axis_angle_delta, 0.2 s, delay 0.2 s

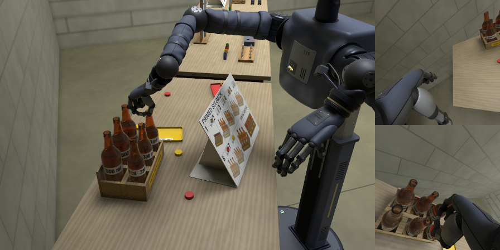R 659 -125 268, 0 0 -100, 74 -67 0, 2, tips 18 34 106, 19 57 107, 7 45 62, -10 42 56, -22 42 51. L 403 412 401, 0 0 -100, -100 0 0, 96, tips 15 12 123, 21 -106 124, 4 -106 125, -13 -107 122, -28 -104 102. Base. Camera 848 918 903, -27 -79 -54, -94 34 -2

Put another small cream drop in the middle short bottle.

right position: 0.3 0.3 -3.2; rotation: -0.30 -0.74 -0.60 0.1; gripper: 0.0; thumb: 0.1 0.5 -0.2; index: 0.1 -0.5 -0.3; middle: 0.0 0.0 0.0; ring: 0.0 0.0 0.0; little: 0.0 0.0 0.0
left position: 0.0 0.0 0.0
base: 0.0 0.0 0.0
